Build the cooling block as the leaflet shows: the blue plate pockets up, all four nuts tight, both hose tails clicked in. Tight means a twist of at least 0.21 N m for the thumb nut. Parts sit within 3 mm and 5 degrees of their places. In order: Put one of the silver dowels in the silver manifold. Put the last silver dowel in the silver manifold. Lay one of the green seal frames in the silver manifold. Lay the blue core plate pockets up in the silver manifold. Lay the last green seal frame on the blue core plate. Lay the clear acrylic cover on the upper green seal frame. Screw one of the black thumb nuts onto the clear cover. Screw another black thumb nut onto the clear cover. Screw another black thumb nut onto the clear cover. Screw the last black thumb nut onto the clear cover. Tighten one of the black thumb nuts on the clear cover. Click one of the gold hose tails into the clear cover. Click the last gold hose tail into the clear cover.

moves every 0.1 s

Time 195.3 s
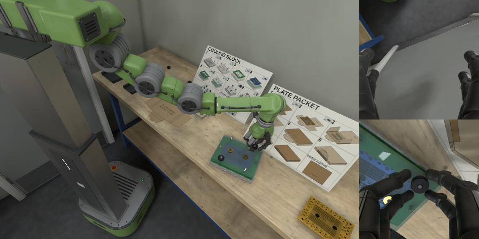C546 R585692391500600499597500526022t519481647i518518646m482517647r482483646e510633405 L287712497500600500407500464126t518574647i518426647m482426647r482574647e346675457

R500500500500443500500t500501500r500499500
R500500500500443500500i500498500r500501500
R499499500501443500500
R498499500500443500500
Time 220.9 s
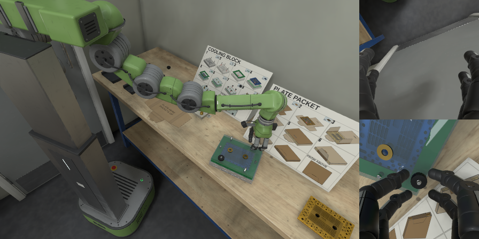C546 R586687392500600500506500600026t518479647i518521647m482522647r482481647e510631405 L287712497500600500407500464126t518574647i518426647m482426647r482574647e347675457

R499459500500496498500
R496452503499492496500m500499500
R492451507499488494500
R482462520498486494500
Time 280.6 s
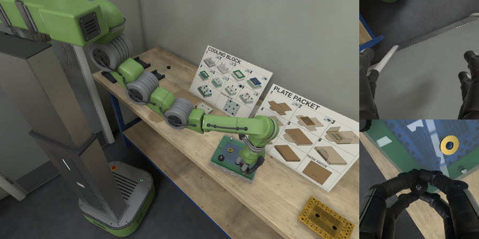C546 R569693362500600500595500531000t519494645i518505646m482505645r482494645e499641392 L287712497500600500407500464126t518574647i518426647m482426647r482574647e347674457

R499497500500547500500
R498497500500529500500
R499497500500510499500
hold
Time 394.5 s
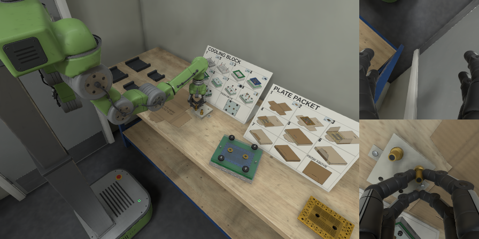C546 R523697470501600499400501510007t519489646i518512646m482505646r482494646e469640415 L318712506500600500400500500126t518574647i518426647m482426647r482574647e360674446

R499482499m500492497r500508497
R500476499
R500475499t500507497i500490496m500491496
R499482499r500509496
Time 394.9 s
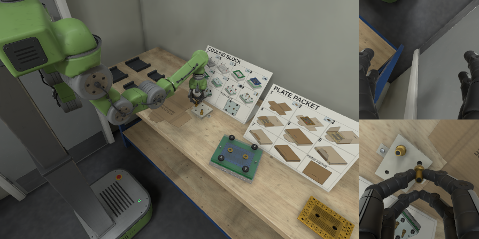C546 R523688470501600500400501510007t519489646i518512646m482505646r482494646e470637415 L318712506500600500400500500126t518574647i518426647m482426647r482574647e360674446

R499492499
Rt500507497i500489496m500490495
R500499499r500510495
R500499499t500508497i500488495
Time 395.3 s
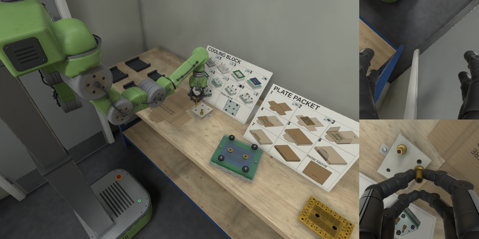C546 R523686470500600499400500510007t519489646i518512646m482505646r482494646e470636415 L318712506500600500400500500126t518574647i518426647m482426647r482574647e360674446

Rm500489495
R500498497r500511495
R502493486t500509496i500487495
R506488474m500488494
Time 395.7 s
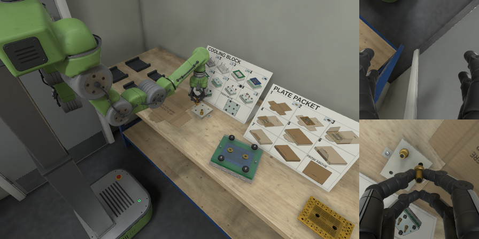C546 R524684466501600500400501510006t519489646i518512646m482505646r482494646e470636414 L318713506500600500400500500126t518574647i518426647m482426647r482574647e360674446

R509484463501500501500i500486494m500487494r500513494
R511481457t500511495i500484493m500485492r500514493
R512481454t500512495i500482492m500484492r500516492
R513483453500500500500
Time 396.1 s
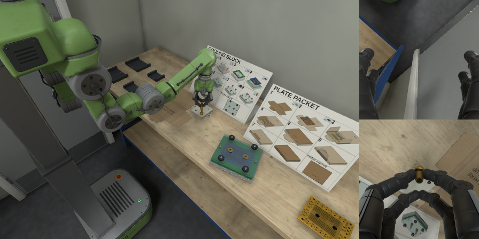C546 R529677448500600501400500510006t519490646i518512646m482505646r482494645e469634404 L318712505500600500400500500126t518574647i518426647m482426647r482574647e360674446

R515485452
R516486452
R518490453
R520493453500500500500
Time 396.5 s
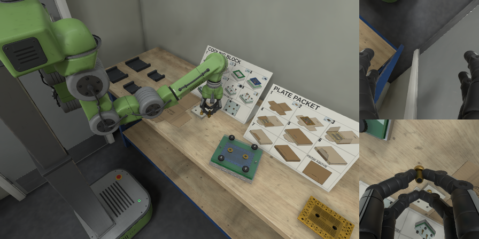C546 R537671428500600502400500510006t519490646i518512646m482505646r482494645e470631395 L318712506500600500400500500126t518574647i518426647m482426647r482574647e360674446

R521496452
R523499454
R524502455500500500500
R525505457
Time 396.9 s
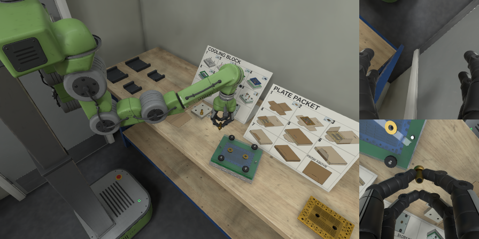C546 R547672408500600503400499510006t519490646i518512646m482505646r482494645e475630388 L318712506500600500400500500126t518574647i518426647m482426647r482574647e360674446

R524508461e516497486
R522509466e515497488
R518510472500500499500
R513511480
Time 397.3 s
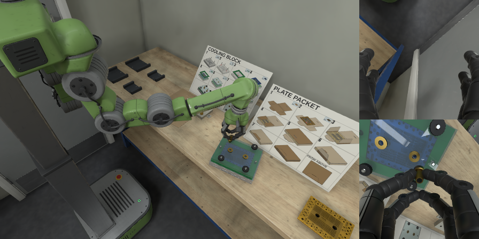C546 R557677394499600503400499510006t519490646i518512646m482505646r482494645e482629382 L319712505500600500400500500126t518574647i518426647m482426647r482574647e360674446

R507511489
R502509495
R500505499
hold
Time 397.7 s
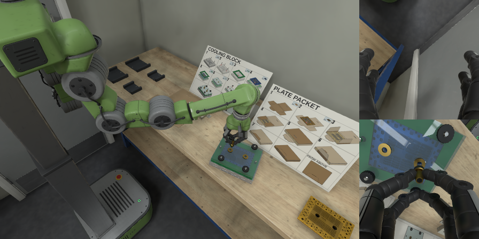C546 R558680392500600503400499510006t519490646i518512646m482505646r482494645e483631381 L319712505500600500400500500126t518574647i518426647m482426647r482574647e360674446

hold
hold
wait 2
R498499500
hold
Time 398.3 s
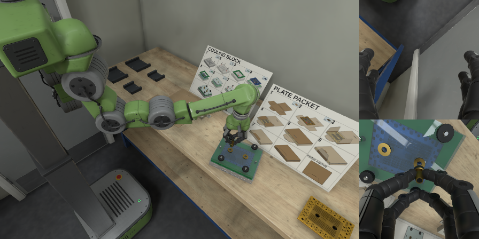C546 R558680392500600503400500510006t519490646i518512646m482505646r482494645e483631381 L319712505500600500400500500126t518574647i518426647m482426647r482574647e360674446

hold
hold
R499506500501500501500
R499512501
R499511500
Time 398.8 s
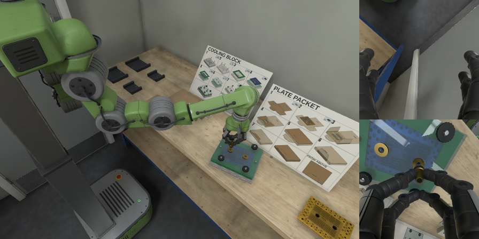C546 R558683393499600503400499510006t519490646i518512646m482505646r482494645e483632381 L319712505500600500400500500126t518574647i518426647m482426647r482574647e360674446

R499506500
R498503499
hold
hold
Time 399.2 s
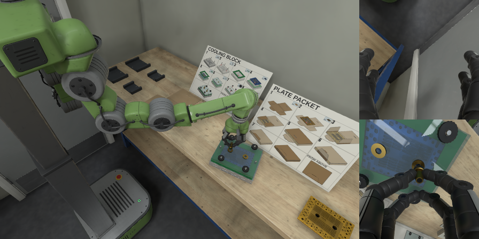C546 R558685392499600503400499510006t519490646i518512646m482505646r482494645e483633381 L319712505500600500400500500126t518574647i518426647m482426647r482574647e360674446

hold
hold
R500501500
R500502500
R500502500
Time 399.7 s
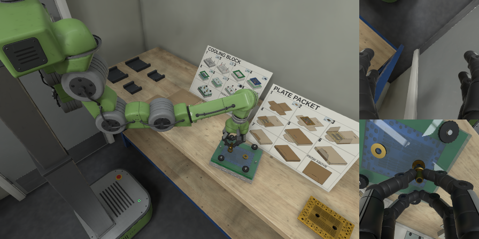C546 R558686393499600503400499510006t519490646i518512646m482505646r482494645e483633381 L319712505500600500400500500126t518574647i518426647m482426647r482574647e360674446

R499502499
R499503499
R499503499
R499502500
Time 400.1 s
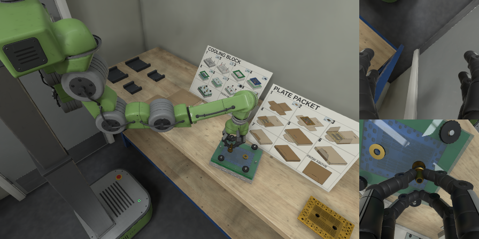C546 R558687392499600504400499510006t519490646i518512646m482505646r482494645e483634381 L319712505500600500400500500126t518574647i518426647m482426647r482574647e360674446

R499502500
hold
R499500499
hold
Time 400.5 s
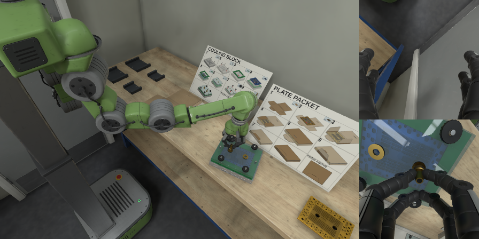C546 R558688392499600503400499510006t519490646i518512646m482505646r482494645e483635381 L319712505500600500400500500126t518574647i518426647m482426647r482574647e360674446

hold
R499499500t500514493i500479489m500480489r500519489
Rt500522487i500468480m500470479r500530480
Rt500525484i500464476m500466475r500534476
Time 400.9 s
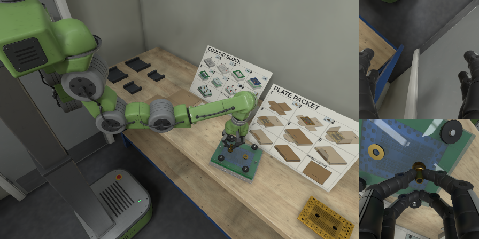C546 R558688393499600503400499510005t519490646i518511646m482505645r482495645e483635381 L319712505500600500400500500126t518574647i518426647m482426647r482574647e360674446

R499501500t500525485i500463476m500466475r500534476
R499503499
R500504499t500523487
R500506499
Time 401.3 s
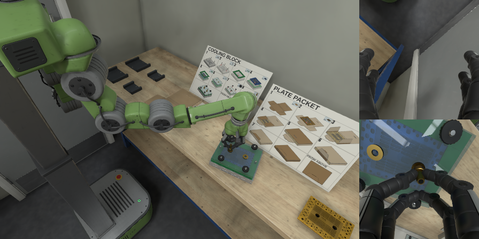C546 R558689392499600503400499510004t519492645i518512646m482504645r482495645e483635381 L318712505500600500400500500126t518574647i518426647m482426647r482574647e360674446

R500506500
R500506500
hold
hold
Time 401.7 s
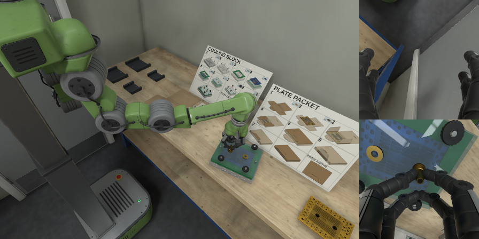C546 R558689392499600503401499510005t519491645i518512646m482504645r482495645e483635381 L318712505500600500400500500126t518574647i518426647m482426647r482574647e360674446

R499503500
R499502500
R499500500
R499498500
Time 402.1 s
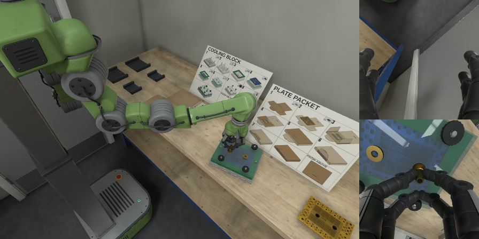C546 R558689392499600503400498510005t519491645i518511646m482504645r482495645e483635381 L319712505500600500400500500126t518574647i518426647m482426647r482574647e360674446

hold
R499498501
Ri500462475
hold
Rt500519490i500470483m500473483r500527484
R499497501500500500500t500507497i500489495m500490495r500510495
Rt500499500i500501500m500501500r500499500
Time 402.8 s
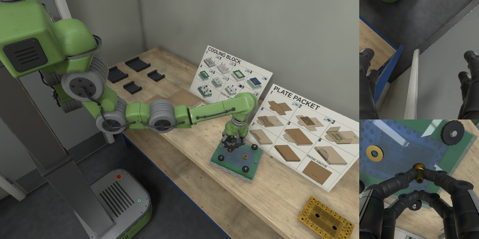C546 R558689392498600503400498510006t519490646i518512646m482505645r482494645e483635381 L319712505500600500400500500126t518574647i518426647m482426647r482574647e360674446

R499496500t500499500m500501500r500499500
R498495500t500499500i500502500m500501500r500499500
R498488500t500499499i500502499m500501499r500498499
R498480502t500495500i500505500m500507500r500493500
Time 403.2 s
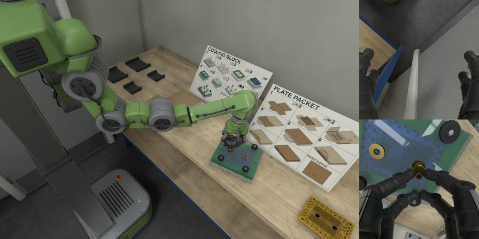C546 R558685393499600503400498510011t519487646i518514646m482507645r482492645e483634381 L319712505500600500400500500126t518574647i518426647m482426647r482574647e360674446

R496472509t500491499i500506500m500512500r500490500
R492469518t500493500m500511501r500490501
R487475531t500497500m500508501r500493501
R483483542
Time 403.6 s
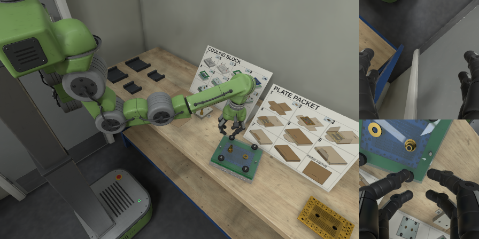C546 R554674403499600503400499510024t519480646i518520646m482518646r482482646e482629385 L319712505500600500400500500126t518574647i518426647m482426647r482574647e360674446

R481490547499500500500
R481495548
R480498548
R481497548500499500500
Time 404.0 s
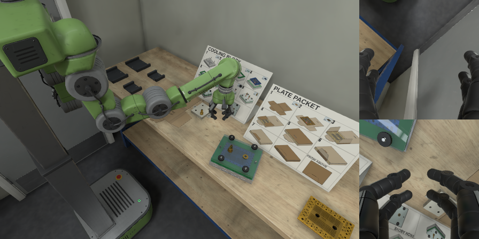C546 R546672425499600502400499510024t519480646i518520646m482519646r482481646e478629393 L319712506500600500400500500126t518574647i518426647m482426647r482574647e360674446

R481497547
R480498548500500500500
R481499547
R482498547500500500500
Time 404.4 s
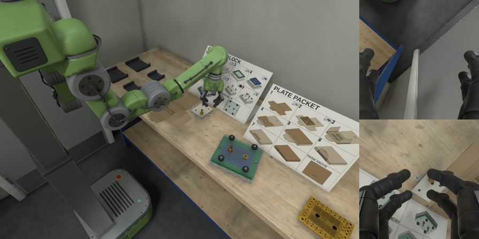C546 R537672446500600501400500509024t519480646i518520646m482519646r482481646e476629403 L318712506500600500400500500126t518574647i518426647m482426647r482574647e360674446

R483501543
R484504537500500499500
R488509527
R492513518
